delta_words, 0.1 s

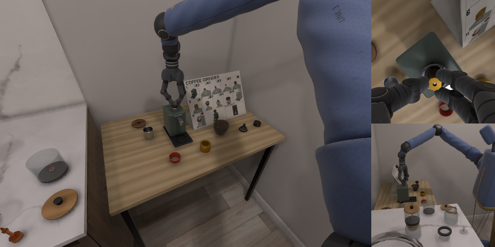R -62 414 742, 0 100 0, 96 0 -27, 8, tips 0 -17 176, 15 14 178, -15 13 177. Base. Head -17 37. Camera 634, 0 61 80, 100 0 0

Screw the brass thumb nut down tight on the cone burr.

R right 1 down 2 cw 26 close 8t500518492i500488495m500488495 B500500500 E501500
